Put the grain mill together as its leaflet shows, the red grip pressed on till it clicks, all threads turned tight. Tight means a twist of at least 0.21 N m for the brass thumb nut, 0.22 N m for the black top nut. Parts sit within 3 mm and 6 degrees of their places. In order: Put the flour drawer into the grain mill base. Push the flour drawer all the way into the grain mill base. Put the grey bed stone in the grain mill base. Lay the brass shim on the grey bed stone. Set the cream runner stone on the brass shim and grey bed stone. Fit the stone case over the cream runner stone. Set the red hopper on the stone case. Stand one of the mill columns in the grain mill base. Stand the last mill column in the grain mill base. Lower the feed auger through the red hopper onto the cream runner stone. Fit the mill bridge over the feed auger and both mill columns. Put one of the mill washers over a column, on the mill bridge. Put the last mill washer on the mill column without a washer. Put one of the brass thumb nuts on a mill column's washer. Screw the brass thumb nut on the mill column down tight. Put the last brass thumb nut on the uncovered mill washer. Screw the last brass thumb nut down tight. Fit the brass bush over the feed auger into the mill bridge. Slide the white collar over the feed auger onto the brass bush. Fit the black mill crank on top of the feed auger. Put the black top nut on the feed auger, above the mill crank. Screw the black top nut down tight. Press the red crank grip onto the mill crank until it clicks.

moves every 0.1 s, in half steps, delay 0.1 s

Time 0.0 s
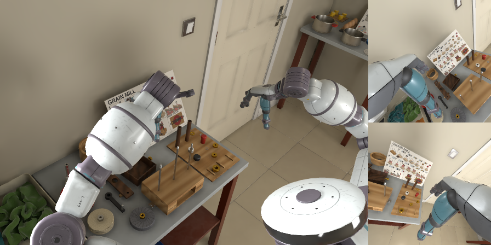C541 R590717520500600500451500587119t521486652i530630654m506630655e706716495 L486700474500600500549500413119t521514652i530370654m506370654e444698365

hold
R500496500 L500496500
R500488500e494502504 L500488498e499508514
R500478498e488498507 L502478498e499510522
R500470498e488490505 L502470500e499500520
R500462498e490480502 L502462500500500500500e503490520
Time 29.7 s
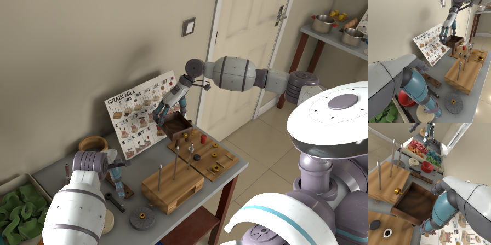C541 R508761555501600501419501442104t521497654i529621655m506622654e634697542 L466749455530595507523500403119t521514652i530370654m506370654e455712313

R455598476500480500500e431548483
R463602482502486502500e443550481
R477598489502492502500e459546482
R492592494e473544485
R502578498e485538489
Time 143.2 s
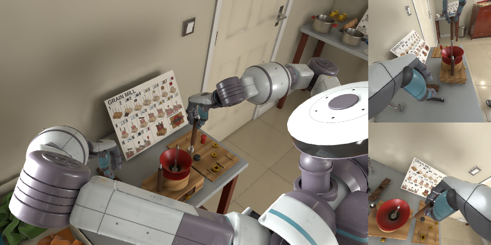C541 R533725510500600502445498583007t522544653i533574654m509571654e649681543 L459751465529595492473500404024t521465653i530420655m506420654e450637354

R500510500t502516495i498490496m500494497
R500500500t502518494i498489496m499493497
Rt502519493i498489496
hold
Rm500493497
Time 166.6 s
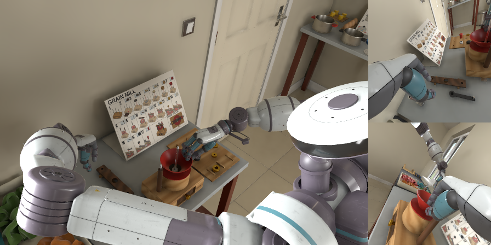C541 R532763501451584476425445463008t520547652i526574654m506576653e686705530 L433763482515599497486500401016t521468654i523417655m509446593e446657362

R519420519500500494500t501491501i503505501m500504501 L410534538503486518500
R510430542499500484500i502501501m500500501 L414532538503488516500
R505454568499500474500i502499500e483458517 L420532534503490514500
R502478584498500468500 L441522527503492512500
R502496586498500464500m500499500 L467514516
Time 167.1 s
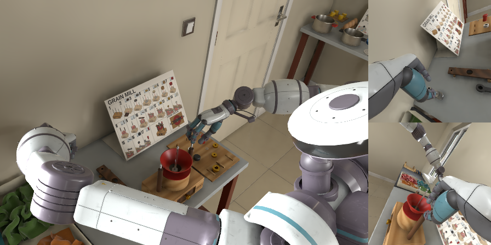C541 R537747513463590476418456463025t521536653i530581655m506581654e689694531 L410771491503600500496500400016t521468654i523417655m509446593e447666374

R504506582496502464500 L488504507500498506500
R504508582496504464500
R504510582496504464500
R502510582496504466500e441488523
R502512576496504468500
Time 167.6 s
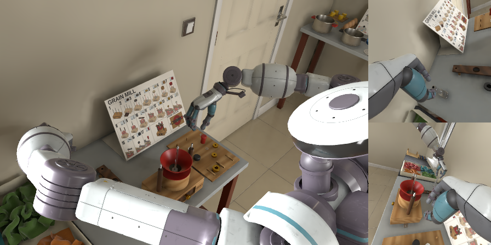C541 R539749534492596473408483466024t521536653i530580655m506580654e676692536 L407772492499600500498500400016t521468654i523417655m509446593e448667377

R501510568497504470500
R502508548499504478500
R501504528499502488500
hold
hold
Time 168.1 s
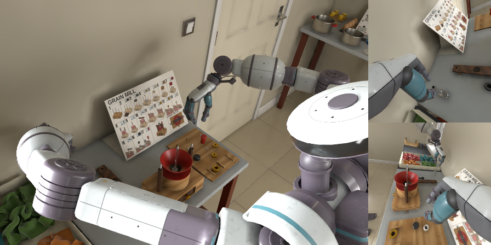C541 R540751548510595470405500469024t521536653i530580655m506580654e665690540 L407772492499600500498500400016t521468654i523417655m509446593e448667377

hold
hold
L498518500500494498500
L498534500500490498500
L500540500500492500500
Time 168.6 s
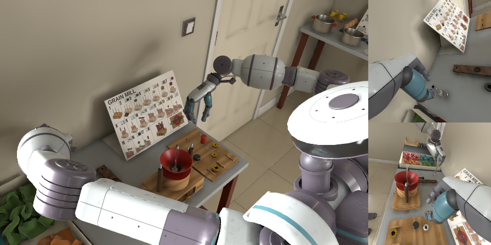C541 R540751547510595471405500469024t521536653i530580655m506580654e664690540 L407775492500600500500500400016t521468654i523417655m509446593e448667377

L500530500
L500518500
R500500500
hold
hold
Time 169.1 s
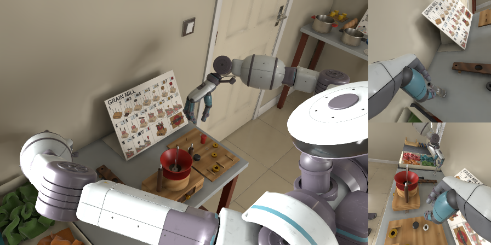C541 R540751548510595471405500469024t521536653i530580655m506580654e664690540 L407780492500600500503500400016t521468654i523417655m509446593e448670379

Lt500497500i500503500
Lt500493500i501506500
Li501506500
Lt500494500i501506500
Lt500495500i501506500
Lt500495500i501506500
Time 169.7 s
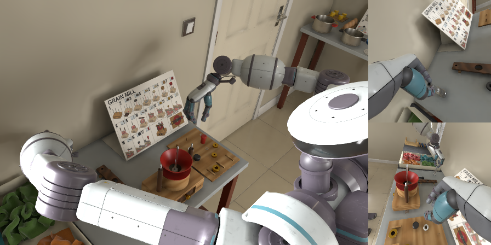C541 R540751548510595471405500469024t521536653i530580655m506580654e664690540 L407780492500600500503500400005t522460654i524424655m509446593e448670379

Lt500497500i500502500
Lt500489496i501511496m500500498
Lt502479492i503522491m500501496
Lt503471488i505529487
Lt505472489m500500496
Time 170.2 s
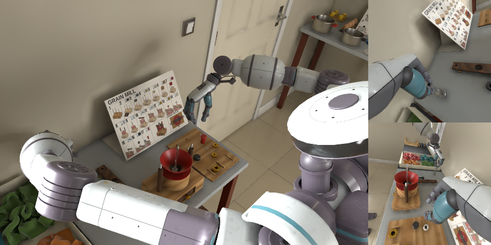C541 R540751548510595471405500469024t521536653i530580655m506580654e664690540 L407780492500600500503500400000t520456653i524429654m509446590e448670379

Lt506475491i504524490m500500496
L502496500t507483495i501517494m500500496
L502486500t508489497i500511496m500500496
L504472500500502500500m500500496
L514456499500506500500m500500496
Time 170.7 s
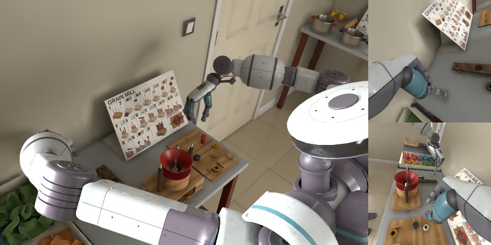C541 R539751548510595471405500469024t521536653i530580655m506580654e664690540 L407779492500600500503500400000t520456653i524428655m509446584e448670378

L530446499500512500500m500500496
L552442499500520500500t503484495i502515495m500499497
L574444500500530500500t504482494i503518494
L586444500500536498500t504479492i504521492m500498499
L590440500500538498500t505476491i504523490
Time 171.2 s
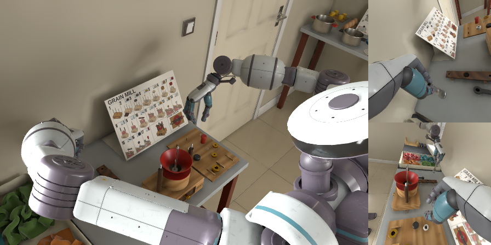C541 R540751548510595471405500469024t521536653i530580655m506580654e664690540 L420765493499600501485500401000t521456653i524428655m509445579e447661374

L592440500498538498500t505474490i504526489
L592438500498538500500t506472489i505527488
L594440501498538498500t506473489
L594440501500538498500
L594440501500538498500
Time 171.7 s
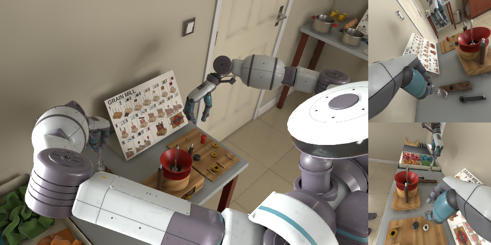C541 R540751548510595471405500469024t521536653i530580655m506580654e664690540 L444749493499600500453500412000t519456652i524429654m509444579e448653370

L592438500500538498500
L594438499498538498500t509472489i505526489
L594440501498538498500
L594440501498538498500
L594440501498538498500
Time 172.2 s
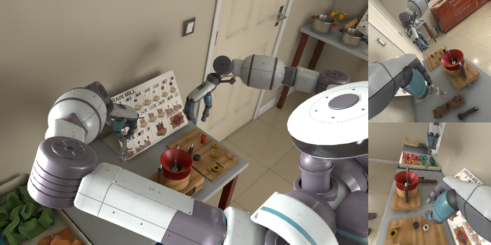C541 R540751548510595471405500469024t521536653i530580655m506580654e664690540 L468733494499600501426500433000t520456653i524429655m509444579e450647372

L596440501498538498500
L594440501500538498500
L594440501500538498500
L594440501498538498500
L594442501498538500500e524472545
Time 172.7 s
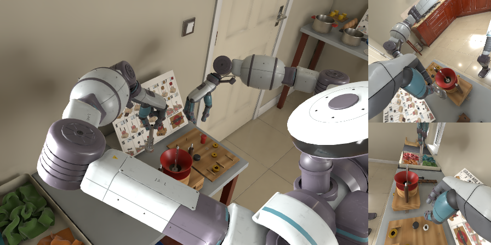C541 R540751548510595471405500469024t521536653i530580655m506580654e664690540 L493718494500600501408500462000t521456653i524429655m509444579e453641379

L592446500498536500500e526472545
L586464500498534498500e524482547
L572486501500530498500
R500502500500500498500 L548516500500520498500
L524532501500510500500
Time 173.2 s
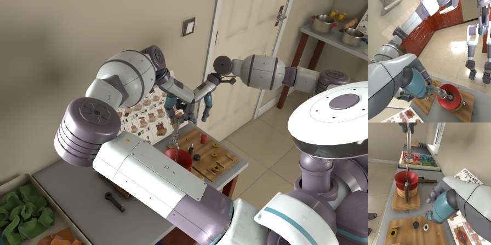C541 R540751548510595471405500469024t521536653i530580655m506580654e664690540 L515709495500600501400500492000t521456653i524429655m509444579e459635391

L510530500
L504518500500502498500
hold
L500502500
hold
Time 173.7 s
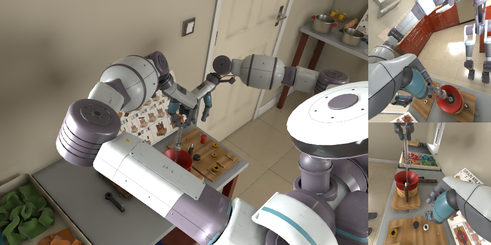C541 R540751548510595471405501469024t521536653i530580655m506580654e664690540 L517714495500600501400501495000t521456653i524429655m509444579e459639394

hold
Lt509472489
L500500500500500496500
L500504500502502492500
L498508500
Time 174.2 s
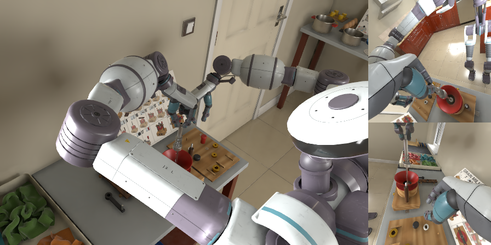C541 R540751548510595471405501469024t521536653i530580655m506580654e664690540 L517715495502600501400502495000t523456653i524429655m509444579e459639394

L498508500
L500506500
L502508500
L500498500
L500498500t505472489
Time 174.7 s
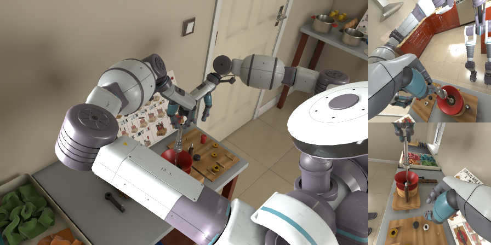C541 R540751548510595471405501469024t521536653i530580655m506580654e664690540 L517716495504600501400504496000t524456653i524429655m509444579e458642394

hold
hold
hold
hold
L500496500
L500494500t504472489
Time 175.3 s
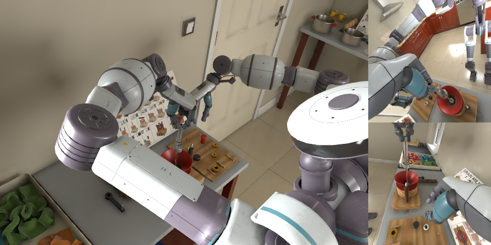C541 R540751548510595471405501469024t521536653i530580655m506580654e664690540 L517716495504600501400504496000t524456653i524429655m509444579e458642394

hold
hold
hold
hold
hold
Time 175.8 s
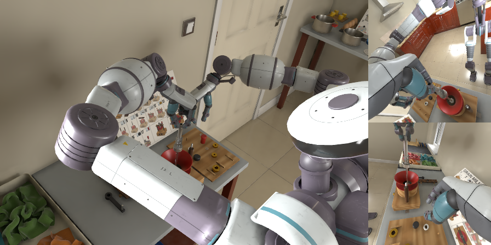C541 R540751548510595471405501469024t521536653i530580655m506580654e664690540 L517715495504600501400504496000t523456653i525429655m509444579e458641393

hold
hold
hold
L500500500
L500502500502500498500
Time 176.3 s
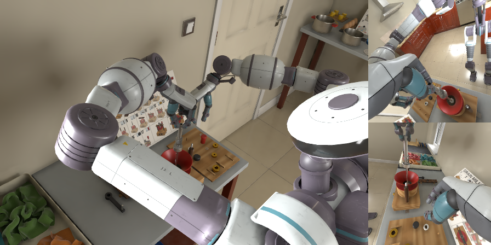C541 R540751548510595471405501469024t521536653i530580655m506580654e664690540 L517715495504600501400504496000t523456653i525429655m509444579e458641393

Lt504472489
L500504500502498498500
L500504500
L500506500
L500506500
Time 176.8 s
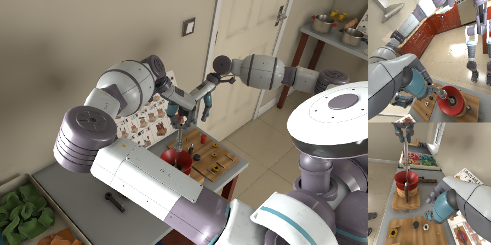C541 R540751548510595471405501469024t521536653i530580655m506580654e664690540 L517717495505600503400506495000t523456653i525429655m509444579e457643393

L500508500
L500506500
hold
hold
L500520500
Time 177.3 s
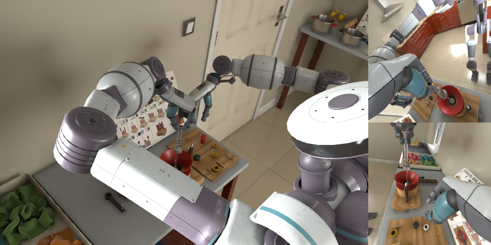C541 R540751548510595471405501469024t521536653i530580655m506580654e664690540 L517718495505600503400506495000t523456653i525429655m509444579e457643393

L500544500
L500560500
L500560500
L500562500
L500562500500500502500
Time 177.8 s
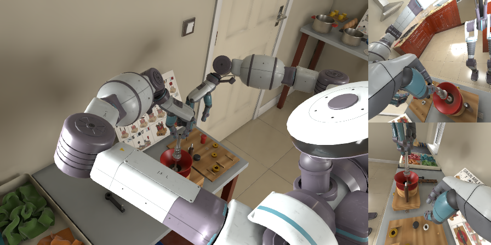C541 R540751548510595471405501469024t521536653i530580655m506580654e664690540 L517731495505600502400506495000t523456653i525429655m509444579e456649394

L500558500
L502552500t504473489i505527488
L502540500
L500526500
L500512500
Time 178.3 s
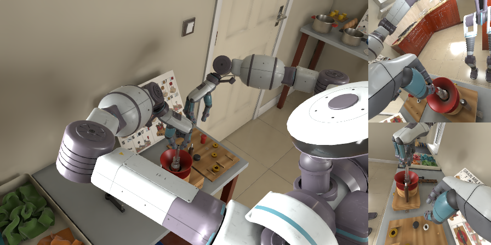C541 R540751548510595471405501469024t521536653i530580655m506580654e664690540 L517744495505600502400505495000t522456653i524429655m509444579e456656397

hold
hold
hold
hold
L500502500
L500506500
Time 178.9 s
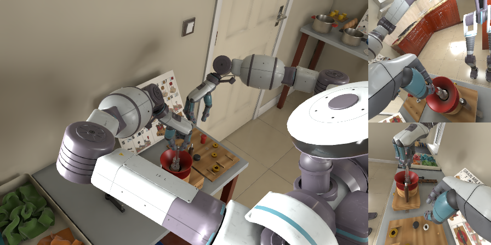C541 R540751548510595471405501469024t521536653i530580655m506580654e664690540 L517745495504600502400505495000t522456653i524429655m509444579e456657397

L500510500
L500510500
L502510500
L502508500e502500504
L500508500500502500500e502500504
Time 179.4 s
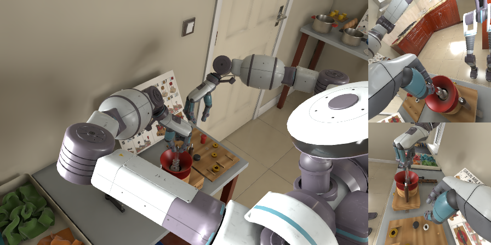C541 R540751548510595471405501469024t521536653i530580655m506580654e664690540 L517748495504600502400505495000t522456653i524429655m509444579e456659397

L500508500e502502506
hold
hold
R500500500
hold
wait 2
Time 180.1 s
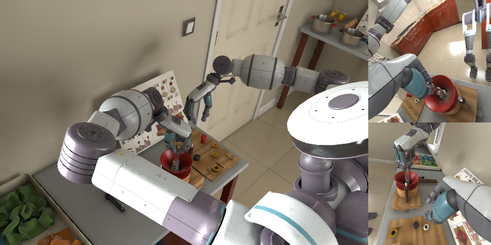C541 R540751548510595471405501469024t521536653i530580655m506580654e664690540 L517749495505600502400505496000t522456653i524429655m509444579e456659398

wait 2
Lt502483495i503517494
Lt500497499i500503499
Lt500501500i500499500
hold
Lt501500500
Lt501500500i500499500
Lt500503500i499496500
Lt500508500i499491500m500499504
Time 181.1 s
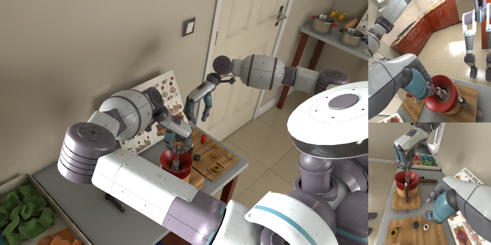C541 R540751548510595471405501469024t521536653i530580655m506580654e664690540 L517749495504600502400505496003t522459653i524426655m509444579e456659398

Lt500508500m500502508
Lt500505500m500504508
Lm500501507
Lm500498504
L500490500m500499504
